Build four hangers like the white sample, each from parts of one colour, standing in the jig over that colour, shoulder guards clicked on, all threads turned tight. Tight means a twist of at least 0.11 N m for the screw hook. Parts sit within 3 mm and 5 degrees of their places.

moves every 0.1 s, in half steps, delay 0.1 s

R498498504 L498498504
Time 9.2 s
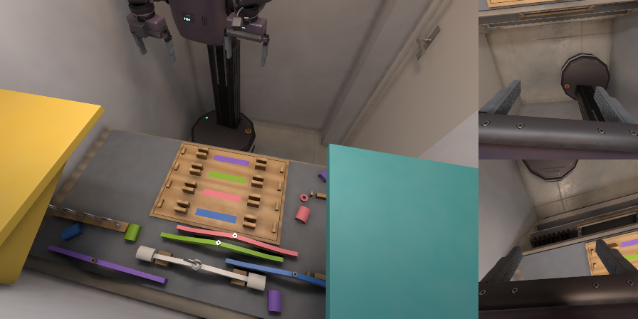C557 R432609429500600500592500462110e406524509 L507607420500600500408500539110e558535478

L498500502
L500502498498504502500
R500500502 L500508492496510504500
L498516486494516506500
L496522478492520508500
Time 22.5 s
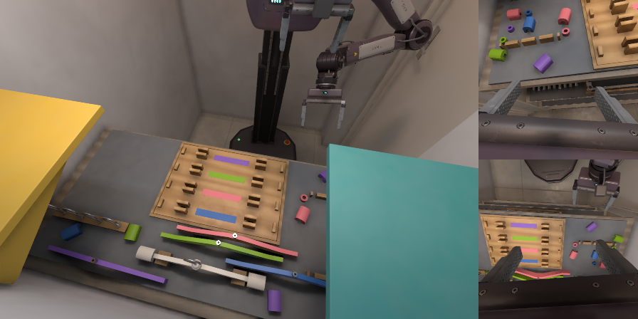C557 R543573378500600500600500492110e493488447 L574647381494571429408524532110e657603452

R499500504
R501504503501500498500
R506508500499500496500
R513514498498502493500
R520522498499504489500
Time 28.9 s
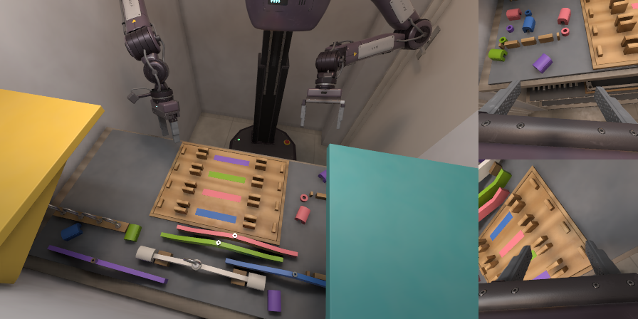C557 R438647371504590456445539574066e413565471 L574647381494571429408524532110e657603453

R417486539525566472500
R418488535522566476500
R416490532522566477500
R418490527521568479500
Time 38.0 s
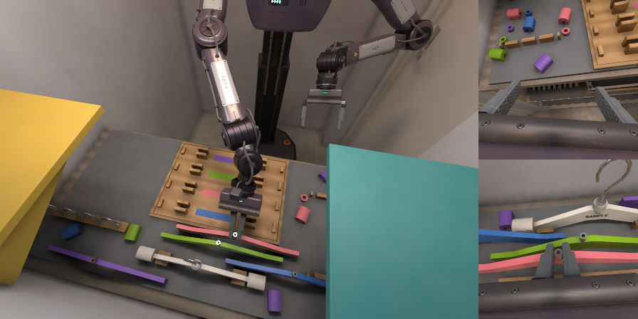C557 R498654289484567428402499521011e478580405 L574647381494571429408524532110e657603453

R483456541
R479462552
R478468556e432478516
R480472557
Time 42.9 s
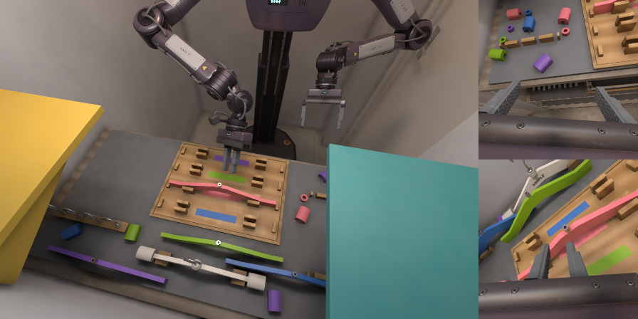C557 R495649339484566426438551559024e436586430 L574647381494571429408524532110e657603453

R535494536490548446500
R532494533490544451500
R528494532492538460500
R525494529495530469500
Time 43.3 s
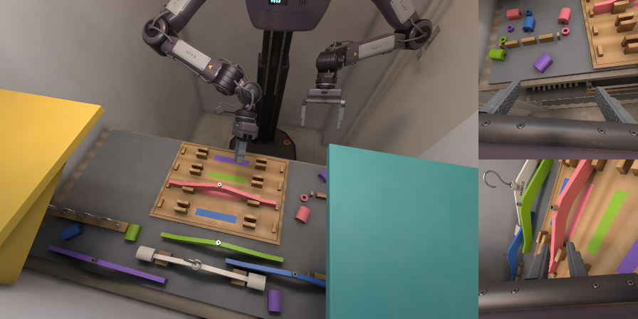C557 R502649346484566427479570568024e437594434 L574647381494571429408524532110e657603453

R521494526496518480500
R516494522497508489500
R508496513
hold
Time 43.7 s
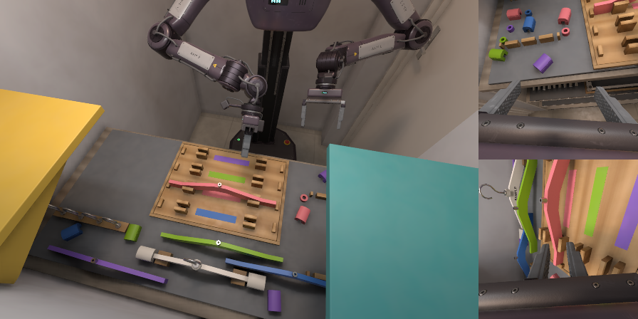C557 R506647351484567427497573568024e439599437 L574647381494571429408524532110e657603453

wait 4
R499498502
hold
hold
hold
B503500501
B510499504
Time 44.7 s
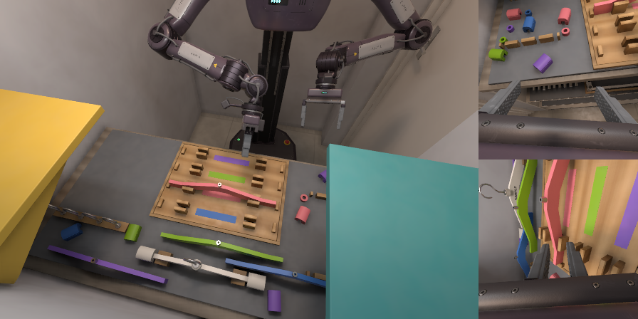C557 R506647351484567427497573568024e439599436 L574647381494571429408524532110e657603452

B520498507
B530497511
R500504494 B538497513
B544497515
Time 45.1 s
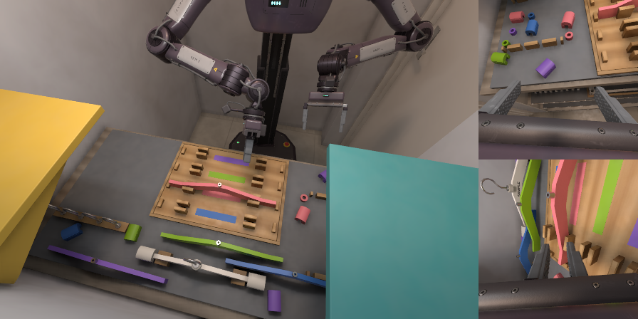C557 R508647340486567427495573568024e439599421 L575647373496570429407524529110e656603444

B545497516
B544496516
B540496514
B534497512
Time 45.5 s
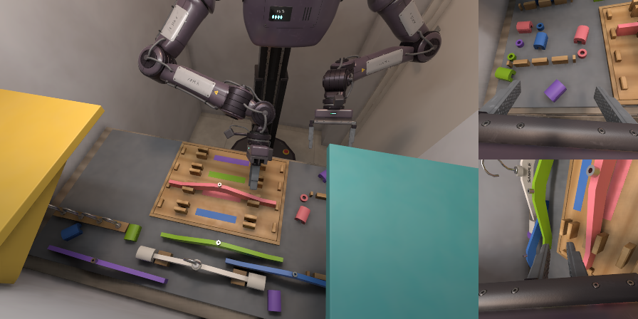C557 R513648318490567426492573568024e440599396 L578647353499571429406524525110e655603430

B526498509
B517499506
hold
hold
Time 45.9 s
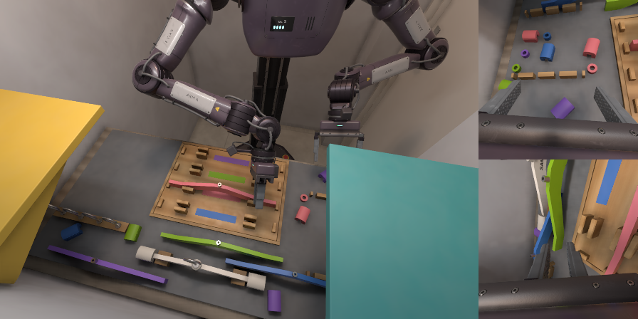C557 R515648307492567426490573568024e440599387 L580647344501571429406524523110e655603424

hold
hold
R498502495
hold
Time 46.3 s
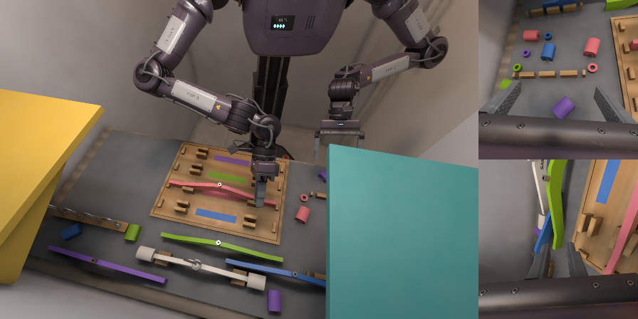C557 R516647308492567426490573567024e440599387 L580647345501570429406524522110e655603424

hold
hold
hold
hold
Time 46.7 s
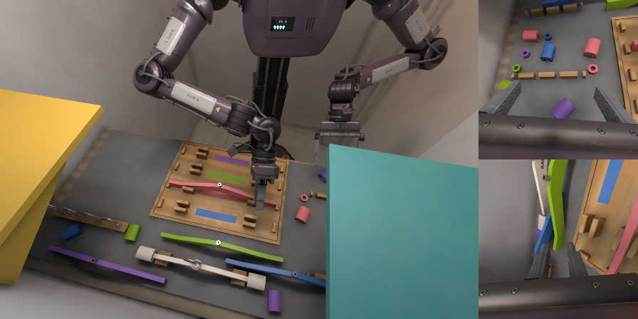C557 R515648307492567426490573567024e440599387 L580647344501571429405524522110e655603424

E498502
E481513
E452534
E423555
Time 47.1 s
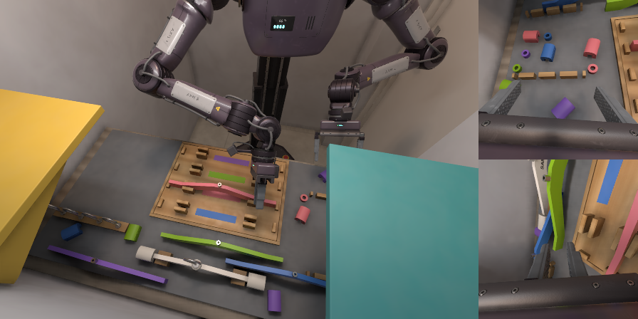C557 R515648307492567426490573567024e440599387 L580647345501571429406524522110e655603424

E406566
E410563
R500498502 E434546
hold
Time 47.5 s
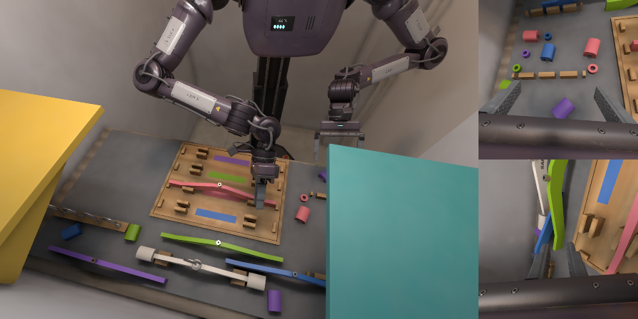C557 R515647307492567426490573567024e440599387 L580647345501571429405524522110e655603424

hold
hold
hold
hold
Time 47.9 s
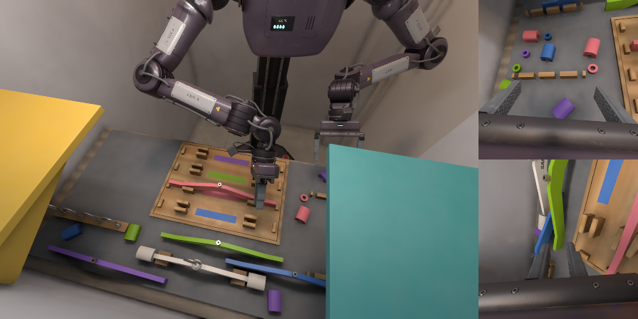C557 R516647307492567426490573567024e440599387 L580647345501571429406524522110e655603424

hold
R498498500
R487498491500496504500
R476498482503490508500
R469498475508478517500
R465500471513464531500
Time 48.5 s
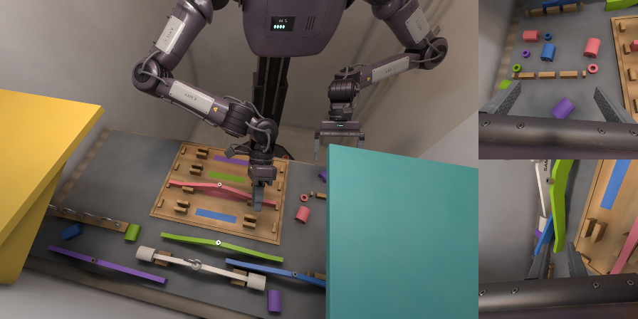C557 R512647304493568427483571568024e439598387 L580647345501571429405524522110e655603424

R463498470518450538500
R461496470520442542504
R461494472520440542500
R461490472522438540500
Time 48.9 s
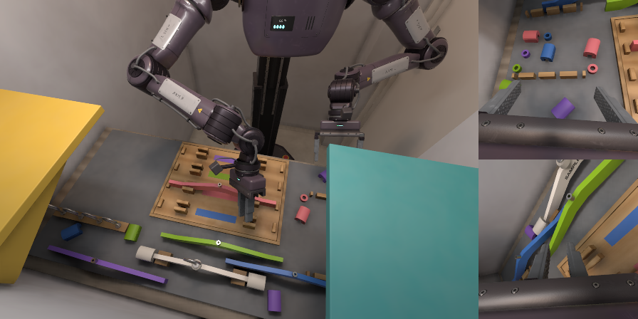C557 R504647297498576435438550560024e437592384 L580647345501571429406524522110e655603424

R461490474522436538500
R463492478522434536500
R464492480522432534500
R466490481521432530500
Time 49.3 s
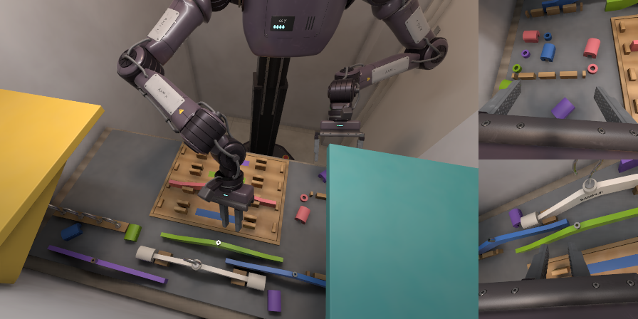C557 R496646292503585448408523531028e438586379 L580647345501571429406524522110e655603424

R468488485519436524500
R474490487516444516500
R481498490513456513500
R485506492509466509500
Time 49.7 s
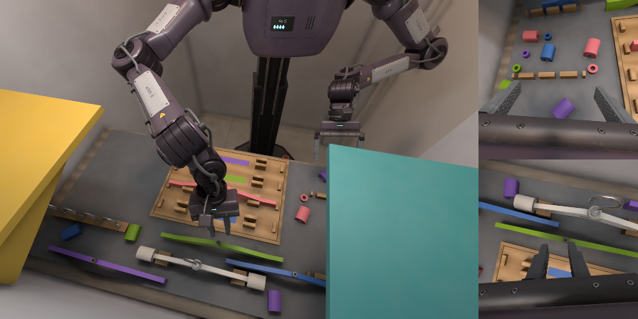C557 R489644288509593464401503485028e441578373 L580647345501571429406524522110e655603424

R491512493504478504500
R496514496502490502500
R498510500
R500502502
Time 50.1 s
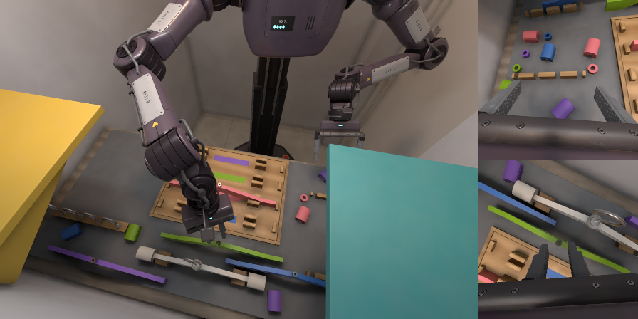C557 R487647286510595471405500467028e444577370 L580647345501571429406524522110e655603424

hold
hold
R500506502 L502500500
R502516500500500502500 L506504495
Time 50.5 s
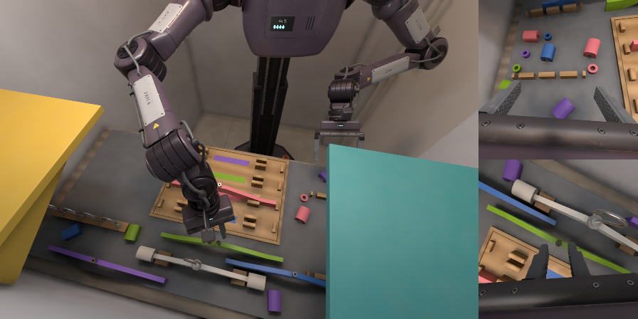C557 R487648285510595471405500468028e444577370 L580647344501571429406524523110e655603425

R504528500 L509506491500498500500
R504536498 L513506489500496500500
R502540496 L515508486502492500500
R502536496 L516510482504488500500
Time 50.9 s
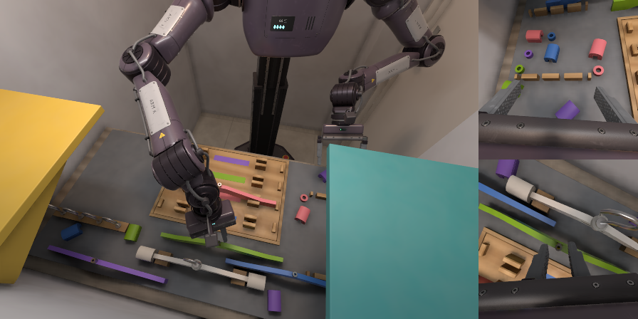C557 R488655285509595471405500468028e446579370 L583649342503571430405524520110e655603428

R500524498 L520512478504484502500
R500514500500500500472 L522512476504482504500
R502506502 L522510476506484503500
L524510475507484505460
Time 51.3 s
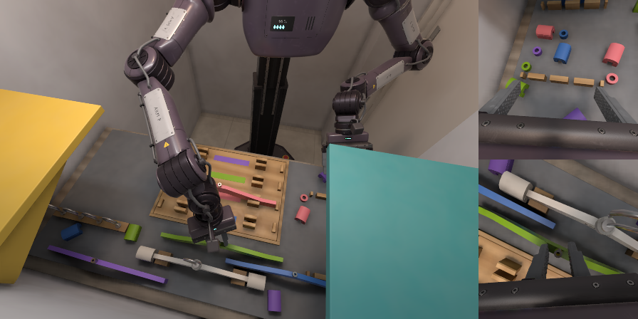C557 R488660284510595471405500468028e448581369 L588652336510574433403522510110e651608430

L529514473505480508460
L535516468507478509460
L540518464507478511460
L542520463507476513460
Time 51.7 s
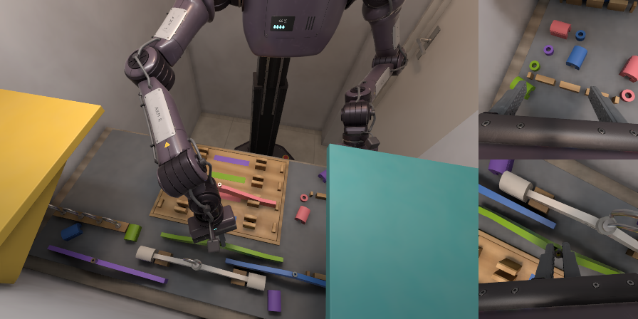C557 R488660284509595471405500468011e448581369 L595655328515578439401515496086e639619436

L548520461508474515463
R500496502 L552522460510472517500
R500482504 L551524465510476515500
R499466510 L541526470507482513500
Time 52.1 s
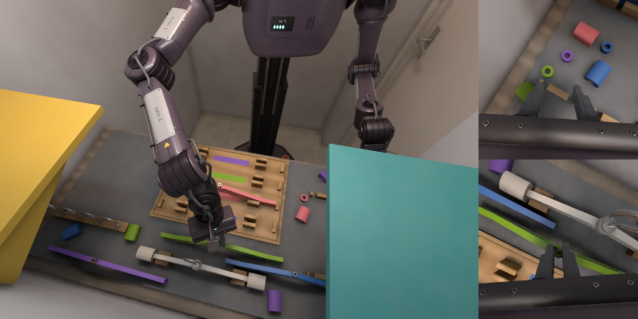C557 R488659284510595471405500468011e448581369 L606661319516584449403504477041e619628436

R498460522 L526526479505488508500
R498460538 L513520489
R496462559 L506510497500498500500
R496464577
